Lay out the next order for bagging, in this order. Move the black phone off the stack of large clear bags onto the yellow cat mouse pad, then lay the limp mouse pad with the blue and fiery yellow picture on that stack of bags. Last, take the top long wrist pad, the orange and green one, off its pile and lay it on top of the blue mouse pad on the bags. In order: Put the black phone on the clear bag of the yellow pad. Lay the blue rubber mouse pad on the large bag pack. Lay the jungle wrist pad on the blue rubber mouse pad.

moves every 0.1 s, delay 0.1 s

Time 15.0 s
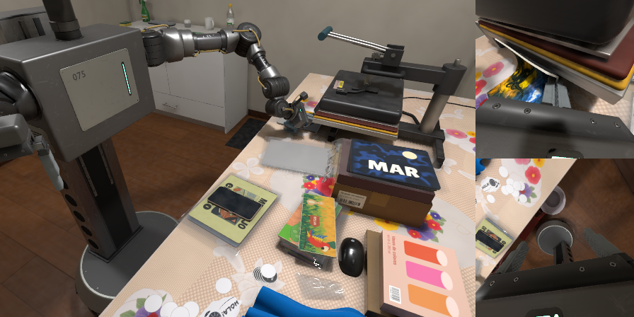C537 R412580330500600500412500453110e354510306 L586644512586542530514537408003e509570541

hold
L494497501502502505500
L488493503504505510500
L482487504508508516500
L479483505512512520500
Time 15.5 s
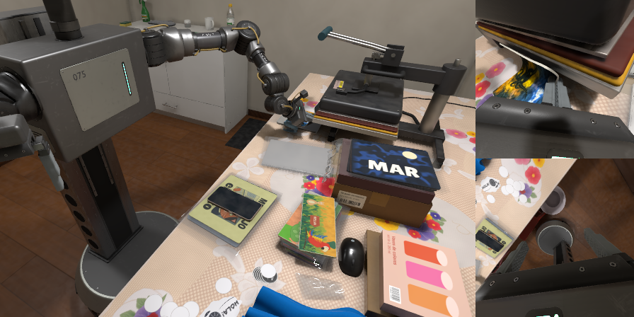C537 R412580330500600500412500453110e354510306 L583643512583548528507541409003e508568543

L481478504516516523500
L485475503519519524500
L488474503520521524500
L489473503521521524500
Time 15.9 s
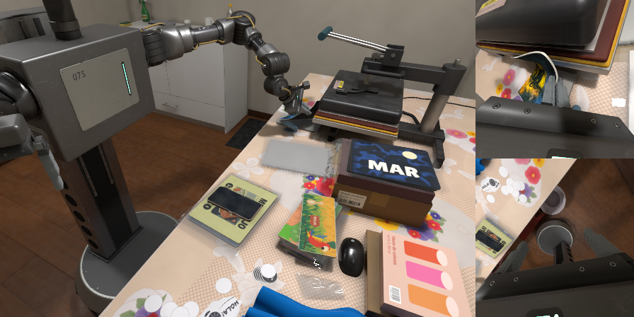C537 R412580330500600500412500453110e354510306 L576633514570567523469558425003e504558549

L488472504521522524500
L487470503520521524500e502472489
L485466504514514523500e501468487
L483460505507504521500e500462484
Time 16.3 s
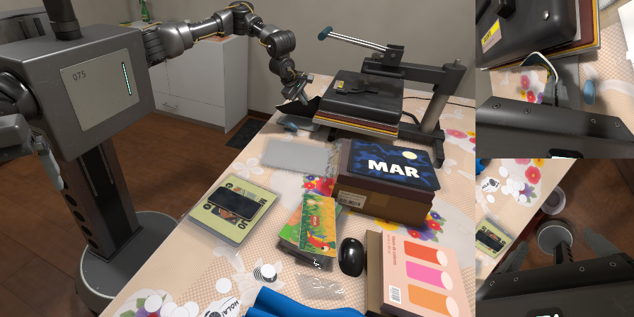C537 R412580330500600500412500453110e354510306 L572624515556579524437560451003e503551548

L480453505498493519500e495456486
L477449503492485517500e491449484
L473452493489480516500e490447478
L470460481489478515500e491452473
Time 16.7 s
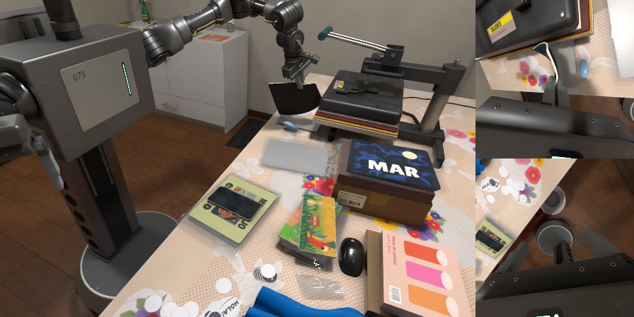C537 R412580330500600500412500453110e354510306 L564606517533591525430541442003e502535543

L471476468490480511500e496465471
L475491459492483508500e501479473
L480504454493485506500
L487510453494486505500
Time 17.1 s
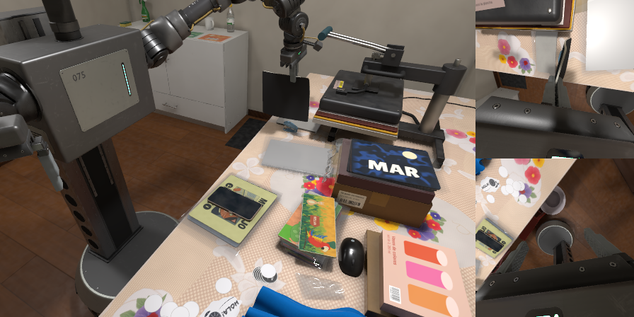C537 R412580330500600500412500453110e354511306 L553598504515597519442524422003e499521533

L501515459495489504500
L515517466497493502500
L526518475
L532519480500498500500
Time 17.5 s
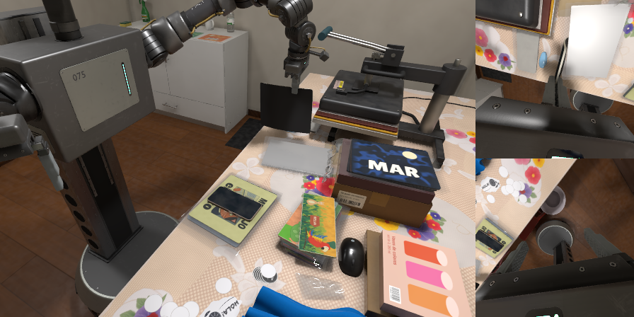C537 R412580330500600500412500453110e354510306 L555604489508599515452517414003e505523521

L535519484
L533520483500498499500
L524520479500498499500
L513521475500496499500
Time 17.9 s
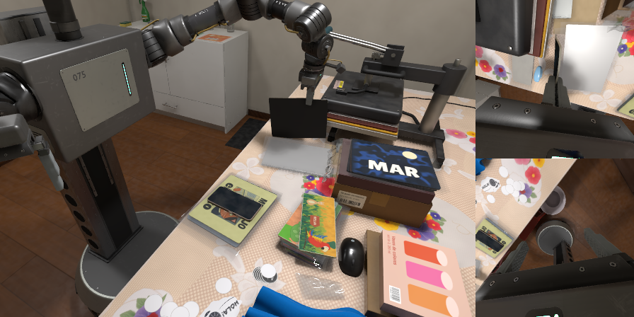C537 R412580330500600500412500453110e354510306 L567612482507599515454517413003e511530506

L502521473500496499500
L494521472500495499500
L490521471500496500500
L490522471500496500500
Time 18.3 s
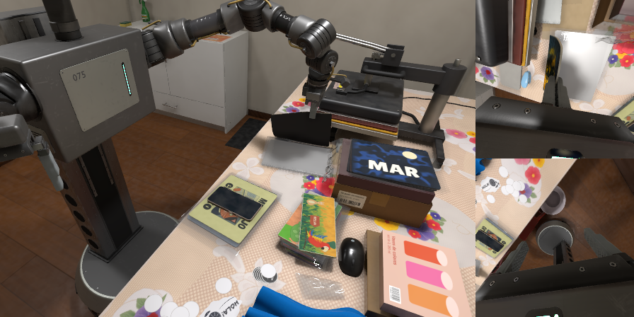C537 R412580330500600500412500453110e354510306 L568620471507598516459518410003e514536496

L490523471500496500500
L491523473501496499500
L491524473501497499500
L491525475501497499500
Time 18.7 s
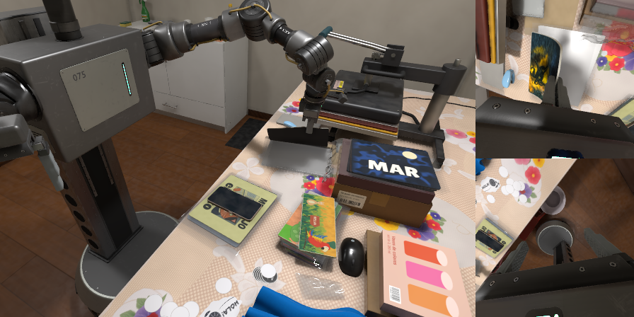C537 R412580330500600500412500453110e354510306 L564629460507598517464519409003e515542488

L491525475501497500500
L492525476501498500500
L493523479502499499500
L494521483503499499500
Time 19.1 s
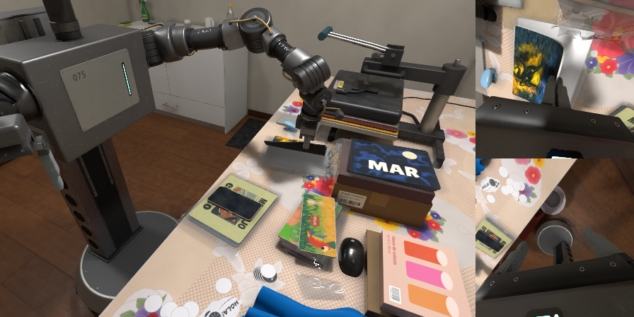C537 R412580330500600500412500453110e354510306 L561639451506598519466520408003e516549479

L495519485503500498500
L495519487503500499500
L496516489502500499500
L497512491
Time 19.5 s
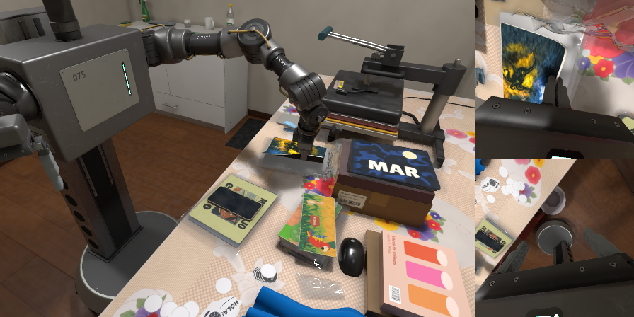C537 R412580330500600500412500453110e354510306 L559646445508597523467525409003e515555471

L498507495501500499500
hold
hold
hold
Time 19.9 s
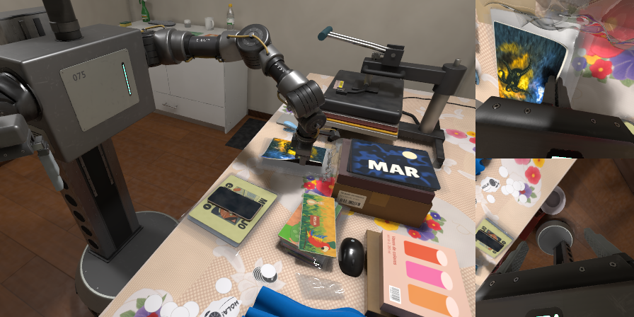C537 R412580330500600500412500453110e354510306 L558649443509597524467526409003e514558468

hold
hold
L500499500500500500511
L500498500
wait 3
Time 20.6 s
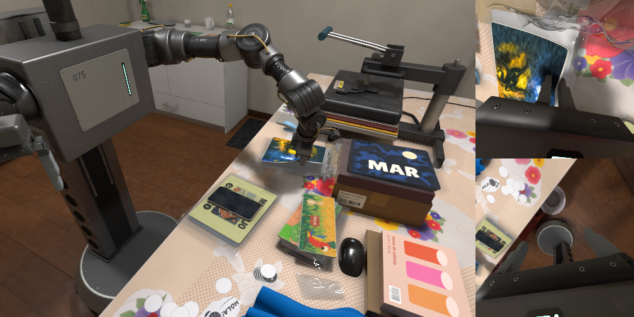C537 R412580330500600500412500453110e354510306 L558649443509597524467526409014e514557468

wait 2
L498495498499502500518
L496489495498504500540
L493483491496507500540
L488480486495512500540
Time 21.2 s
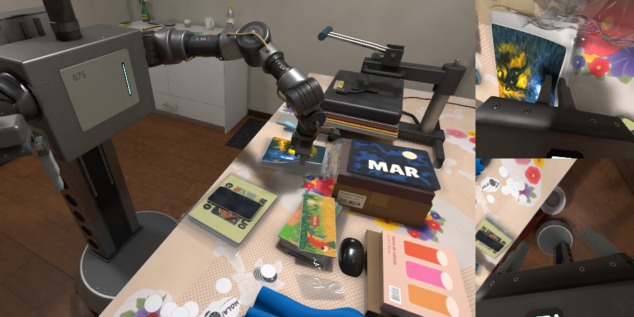C537 R412580330500600500412500453110e354510306 L557647442509597523465525410019e514555469

L481476477491521500539
L473474468487530500536e501469531
L470475462484535500500e500472532
L472477460484536500516
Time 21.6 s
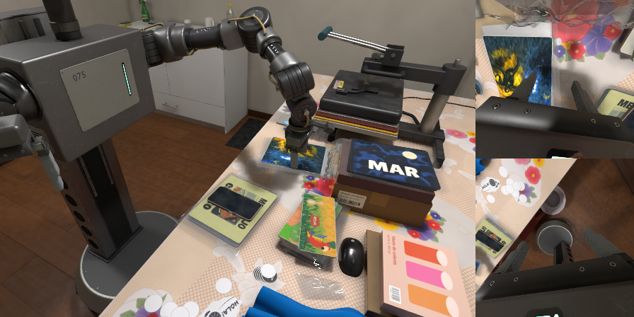C537 R412580330500600500412500453110e354510306 L549637432514599506438514423083e515543481

L479481455484535500500
L489485449484535499505
L501492444485533499500
L510498442486530500505
